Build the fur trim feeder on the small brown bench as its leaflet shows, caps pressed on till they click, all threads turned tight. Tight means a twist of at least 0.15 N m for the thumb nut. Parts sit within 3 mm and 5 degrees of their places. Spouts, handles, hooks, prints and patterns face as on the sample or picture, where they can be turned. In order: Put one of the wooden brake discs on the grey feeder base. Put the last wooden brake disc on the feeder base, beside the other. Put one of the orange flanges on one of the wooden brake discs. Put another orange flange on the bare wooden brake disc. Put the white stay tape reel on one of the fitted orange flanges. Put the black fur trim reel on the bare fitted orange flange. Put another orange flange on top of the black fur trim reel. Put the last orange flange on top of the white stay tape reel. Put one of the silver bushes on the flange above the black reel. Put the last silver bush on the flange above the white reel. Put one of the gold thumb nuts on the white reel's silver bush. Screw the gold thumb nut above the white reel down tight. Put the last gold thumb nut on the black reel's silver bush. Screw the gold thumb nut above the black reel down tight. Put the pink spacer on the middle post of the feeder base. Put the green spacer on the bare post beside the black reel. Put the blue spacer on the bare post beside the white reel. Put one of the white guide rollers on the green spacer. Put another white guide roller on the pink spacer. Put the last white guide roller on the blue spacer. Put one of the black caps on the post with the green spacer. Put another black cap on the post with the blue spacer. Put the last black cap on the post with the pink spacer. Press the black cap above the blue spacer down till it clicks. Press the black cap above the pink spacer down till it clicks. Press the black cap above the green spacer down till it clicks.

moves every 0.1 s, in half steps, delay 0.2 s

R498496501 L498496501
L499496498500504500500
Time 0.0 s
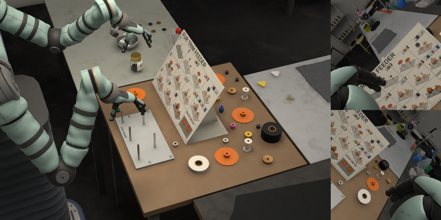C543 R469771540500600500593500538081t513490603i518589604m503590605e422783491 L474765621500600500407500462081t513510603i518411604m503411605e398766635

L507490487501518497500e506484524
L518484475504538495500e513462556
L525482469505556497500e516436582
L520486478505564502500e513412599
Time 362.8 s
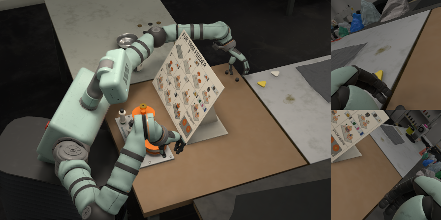C543 R504796522500600500585500553032t513517605i518561605m503561605e452795459 L580847687494594466406507534037t513485604i518436605m504436605e488809702

L498516492t500496500i500504500m500504500
L497512495t500496500i500504500m500504500
L496506497t500496500i500504500m500504500
Lt500496500i500504500m500504500
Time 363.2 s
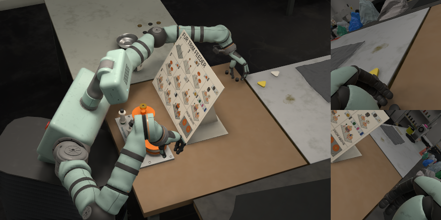C543 R504797522500600500585500553032t513517605i518561605m503561605e452795459 L580851685494594466406507534027t513480604i518441605m504441605e489809702

Lt500496500i500504500m500504500
Lt500496500i500504500m500504500
Lt500496500i500504500m500504500
Lt500496500i500504500m499504500
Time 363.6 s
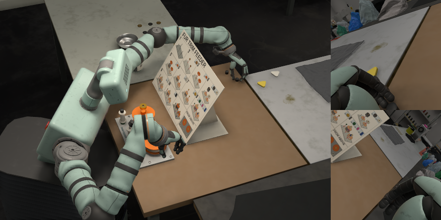C543 R504796522500600500585500553032t513517605i518561605m503561605e452795459 L580852685495594466406507534016t513475605i518446605m504446605e489809702

Li500504500m499504501
Lt500501500i500499500m500504501
Lm500504501
Lm500505500
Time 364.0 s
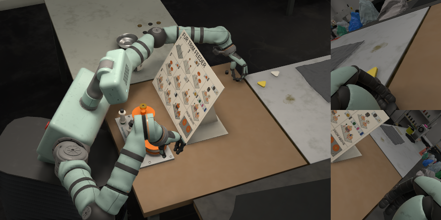C543 R504797522500600500585500553032t513517605i518561605m503561605e452795459 L580852685495594466406507534011t513473605i518449606m503450605e489809702

Lt500494499i500503500m500500499
L497500499t500490498i500506499m500501499
L496494500t501486496i500508498m500502499
L496482502
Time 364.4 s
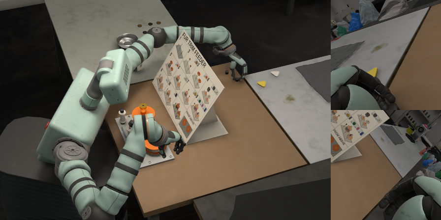C543 R504797522500600500585500553032t513517605i518561605m503561605e452795459 L580852685495594466406507534011t513474605i518448605m503452605e489809702

L496470505t501490497m500504499
L496462509t500492498i499506498m500503499
L496458509
L496472505
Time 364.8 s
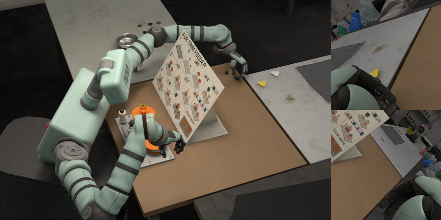C543 R504797522500600500585500553032t513517605i518561605m503561605e452795459 L580849685494594466406507534008t513471605i518449606m503452605e488808702

L496488502
hold
hold
hold
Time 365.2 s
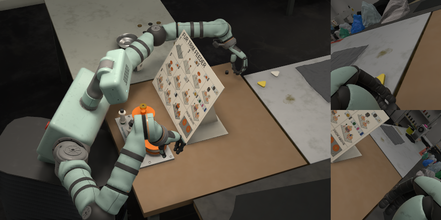C543 R504796522500600500585500553032t513517605i518561605m503561605e452795459 L580844687494594466406507534009t513472605i518449605m503452605e489807702

hold
hold
L498496496
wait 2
L497496499
hold
L495486498
L490468498
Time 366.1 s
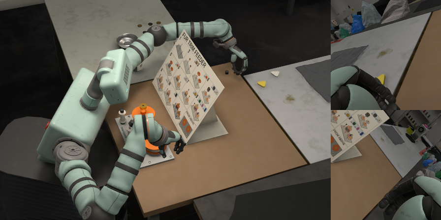C543 R504796522500600500585500553032t513517605i518561605m503561605e452795459 L580844687494594466406507534009t513472605i518449605m503452605e489807702

L484444495500502500500
L476422492
L470406491500502500500
L469400489500504500500
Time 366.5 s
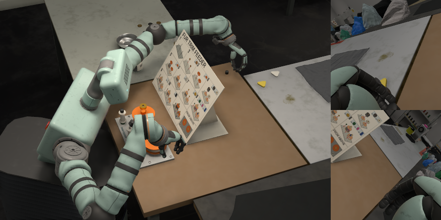C543 R504796522500600500585500553032t513517605i518561605m503561605e452795459 L579838686494594466406507534009t513472605i518449605m503452605e487804702

L470398491500506500500t501490497i500507498m501504498
L469398492500506500500t501489497
L468396490498506501500t501488496i499508497
L468398485498506501500
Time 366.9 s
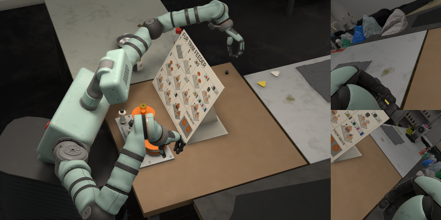C543 R504796522500600500585500553032t513517605i518561605m503561605e452795459 L573817684493594466407507537008t513472605i518449605m503452605e485798703

L467400479500508500500
L466402473500510500500e525470474
L464406462500510500500
L462412450500510500500t501490497i500507498
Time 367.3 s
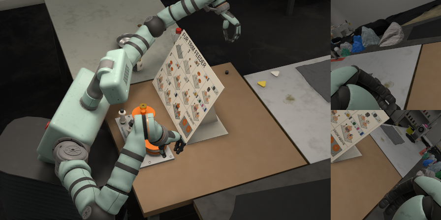C543 R504796522500600500585500553032t513517605i518561605m503561605e452795459 L566795682492594466409507541008t513471605i517450605m504452605e487794700

L463422438500508500500t501491497i500506498m500503498
L464434426500508500500t501490497i500507498
L465446415500508500500t501489496
L465460408500508500500i500508497
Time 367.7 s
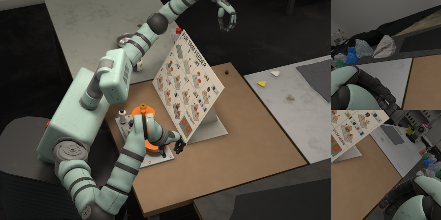C543 R504797522500600500585500553032t513517605i518561605m503561605e452795459 L559777671489594467412507547008t513472605i518449605m504452605e490787695

L468474404
L471484400498502501500m500504499
L471492398
L470498399
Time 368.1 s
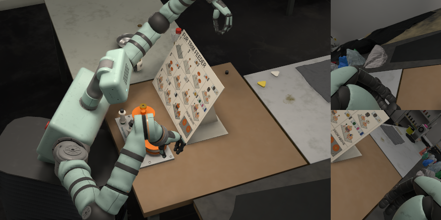C543 R504797522500600500585500553032t513517605i518561605m503561605e452795459 L552768652488594469414506551008t513471604i518450605m503452605e492784692

L469502401
L466504400
L464506401498498501500
L461510403
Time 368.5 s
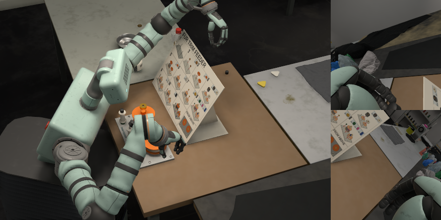C543 R504797522500600500585500553032t513517605i518561605m503561605e452795459 L545768629488594468414506551008t513471604i518450605m503453605e495783689

L457514405
L455518409497500499500
L450524413
L447528415
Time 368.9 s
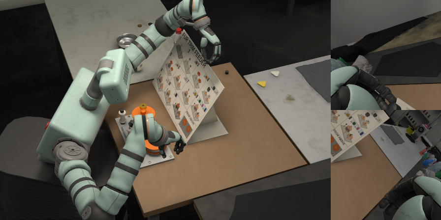C543 R504797522500600500585500553032t513517605i518561605m503561605e452795459 L536771605488594468414506550008t513471604i518450605m503453605e501781681

L444532419t502489497
L446536422
L452538435
L462540450
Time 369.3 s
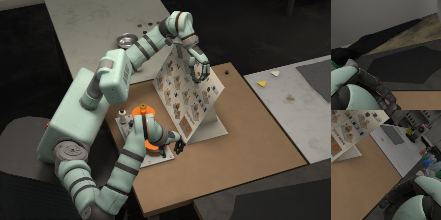C543 R504797522500600500585500553032t513517605i518561605m503561605e452795459 L526777589488594467414507550008t513471604i518450605m503453605e504780676

L476544467500502500500
L488552486t502490497i499507498m500502499
L496550500t502491498i499506498
L499534503t502492498
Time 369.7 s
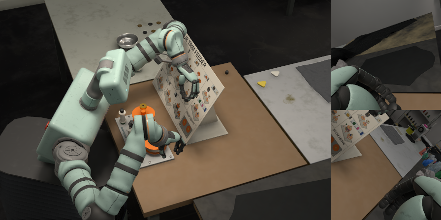C543 R504797522500600500585500553032t513517605i518561605m503561605e452795459 L518789576488594468414507551008t513471605i518450605m503453605e508782671

L499518503t501492498
hold
hold
hold
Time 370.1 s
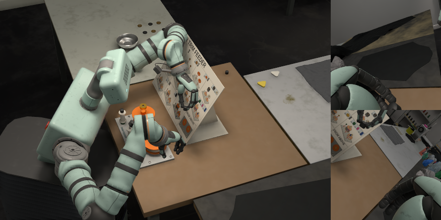C543 R504797522500600500585500553032t513517605i518561605m503561605e452795459 L518796577488594468414507551008t514472605i518449605m503453605e508784672

hold
L498498501
L499498503
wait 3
B496501501
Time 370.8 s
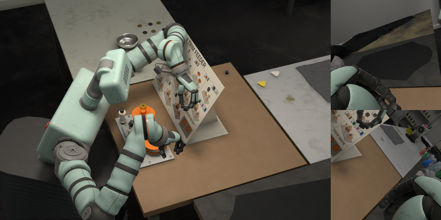C543 R504797522500600500585500553032t513517605i518561605m503561605e452795459 L518796577488594468414507551008t514472605i518449605m503453605e508784672

B486503502
B471506504
Lt499492497 B458509506
B449510508
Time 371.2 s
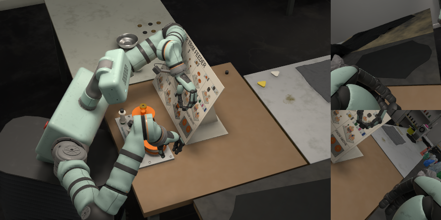C543 R502797523499600501585500553032t513517605i518561605m503561605e450795461 L516797578487594468414506551008t514472605i518449605m503453605e505784674

B445511509
B446511508
B452510507
B463508506
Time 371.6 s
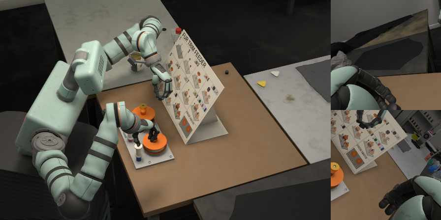C543 R481796536500600500584500555032t513517605i518561605m503561605e433795470 L493796592489594467413507549008t512472604i518450605m503453605e484784685

B476505504
hold
hold
L503502494 B500500500
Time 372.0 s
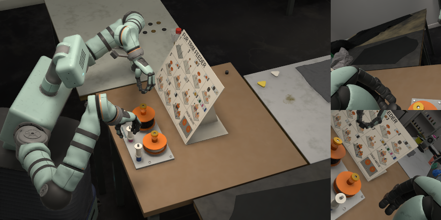C543 R468796544500600500583500556032t513517605i518561605m503561605e420795478 L480796599490594467412507547008t512472604i518450605m503453605e467785694

L493506483t502492498
L481512467
R492494502 L482528444
L488544425
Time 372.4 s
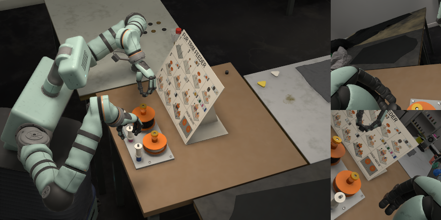C543 R469797543500600500583500556032t513517605i518561605m503561605e419795479 L480798596489594467412506547008t513472604i518450605m503453605e467785692

L489552413
L486550413t501490497i499507498m501502499
L484546418t501489497i499508498
L484546427t501488497
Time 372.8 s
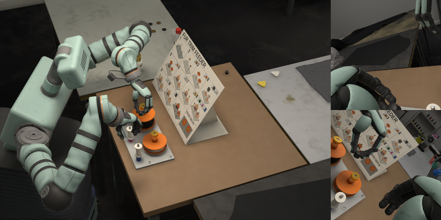C543 R469797543500600500583500556032t513517605i518561605m503561605e419795479 L478808579489594468412506547008t513472605i518450605m503453605e473786679

L489550449i499508497
L493552474m500503499
L496542493t501491497
L498530501t500492498i500506498m500502499
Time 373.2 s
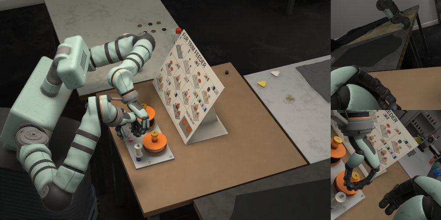C543 R469797543500600500583500556032t513517605i518561605m503561605e419795479 L475820565489594468412506547008t513471605i517450606m504452605e478790663

L498514501
L498502501
hold
hold
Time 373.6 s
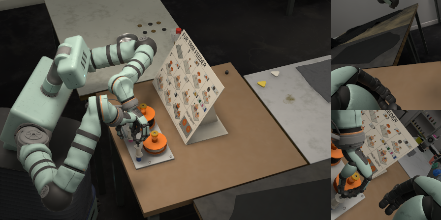C543 R469797543500600500583500556032t513517605i518561605m503561605e419795478 L475826564489594467412507547008t513472605i517450605m504453605e479794662

L498496501512500498500
L500494500525500496500
L498492496529500496500
L498494496529500496500
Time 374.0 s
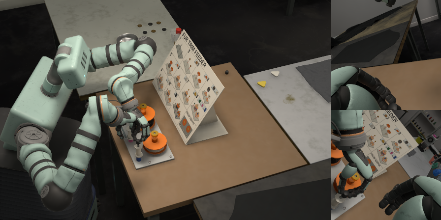C543 R469797543500600500583500556032t513517605i518561605m503561605e419795478 L475826565490596473412504548008t513472605i517450605m504452605e479793660

L500496500519500497500
L499496503
hold
hold
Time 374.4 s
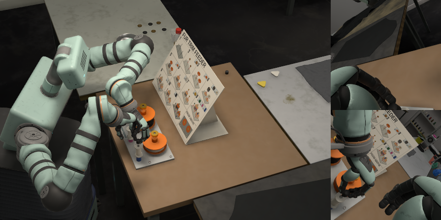C543 R469797543500600500583500556032t513517605i518561605m503561605e419795478 L476825564492599490412498548008t513472605i517450605m504452605e476786653

L496504502
L495512503
L496514502
L498508501
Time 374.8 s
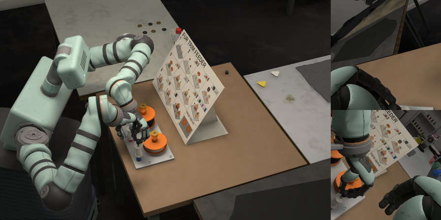C543 R469797543500600500583500556032t513517605i518561605m503561605e419795478 L475826564492599490412498548008t513472605i517450605m504452605e476786653

L498504501
L497504504
L497506504
L498506501
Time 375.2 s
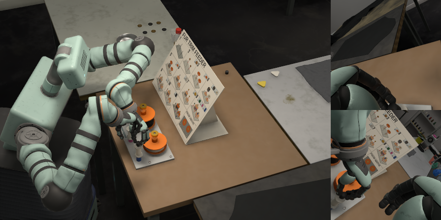C543 R469797543500600500583500556032t513517605i518561605m503561605e419795478 L475829564492599490412498548008t513472605i517450605m504452605e477787653

L498504501
hold
Lt501490497i500507498
Lt501489496
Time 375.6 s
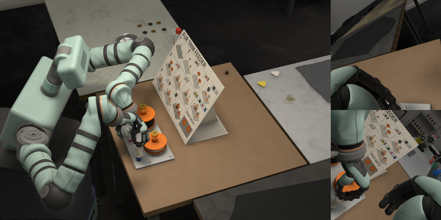C543 R469797543500600500583500556032t513517605i518561605m503561605e419795478 L475830564492599490412498548008t513472605i517450605m504452605e477788653

Lt501491497i500506498
Lt500497500i499502500m500501500
L498498501500498500500t500501500i499499500m500499500
L498498501500500500500t500502500i500499500
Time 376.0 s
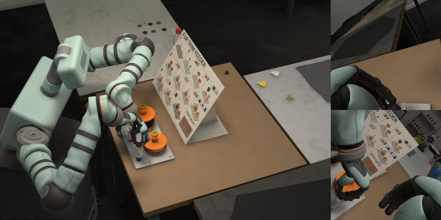C543 R469797543500600500583500556032t513517605i518561605m503561605e419795478 L475830564492599490412498548008t513472605i518450605m504452605e477788653

Lt500502500i500498500m500498500
L497498504t500502500i500497500m500497500
L497494504499498498500t500505500i500494500m500493500
L496480502t500510499i500490499m500488500
